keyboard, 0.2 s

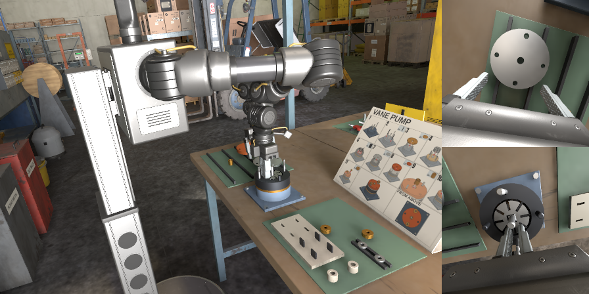R 105 484 940, 1 100 0, 35 -1 -94, 14. L 127 535 1240, 9 97 -23, -93 0 -36, 110. Base. Camera 575, -4 37 93, 99 11 0

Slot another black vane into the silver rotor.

R> r13
